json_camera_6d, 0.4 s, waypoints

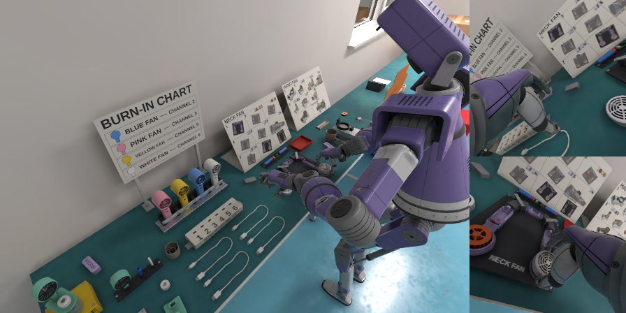R 456 56 1217, 5 76 65, -59 -50 63, 57, tips 15 11 124, 24 83 125, 6 83 125, -10 43 56. L 153 134 1050, -32 60 73, 68 68 -27, 67, tips 15 -6 124, 24 -87 125, 6 -88 125, -10 -40 66. Base. Camera 899, -5 -76 -65
{"right": {"position": [0.456, 0.056, 1.217], "rotation": [-0.807, 0.411, -0.424, -0.589, -0.504, 0.631], "gripper": 0.057, "thumb": [0.015, 0.011, 0.124], "index": [0.024, 0.083, 0.125], "middle": [0.006, 0.083, 0.125], "ring": [-0.010, 0.043, 0.056]}, "left": {"position": [0.153, 0.134, 1.050], "rotation": [0.658, -0.414, 0.629, 0.682, 0.681, -0.267], "gripper": 0.067, "thumb": [0.015, -0.006, 0.124], "index": [0.024, -0.087, 0.125], "middle": [0.006, -0.088, 0.125], "ring": [-0.010, -0.040, 0.066]}, "base": [0.000, 0.000, 0.000]}

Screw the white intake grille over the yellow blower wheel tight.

{"right": {"position": [0.456, 0.056, 1.217], "rotation": [-0.105, 0.648, -0.754, -0.993, -0.035, 0.109], "gripper": 0.065, "thumb": [0.015, 0.008, 0.124], "index": [0.024, 0.087, 0.125], "middle": [0.006, 0.087, 0.125], "ring": [-0.010, 0.041, 0.064]}, "left": {"position": [0.154, 0.134, 1.050], "rotation": [0.660, -0.416, 0.626, 0.682, 0.681, -0.267], "gripper": 0.067, "thumb": [0.015, -0.006, 0.124], "index": [0.024, -0.088, 0.125], "middle": [0.007, -0.088, 0.125], "ring": [-0.010, -0.040, 0.066]}, "base": [0.001, 0.000, 0.000]}
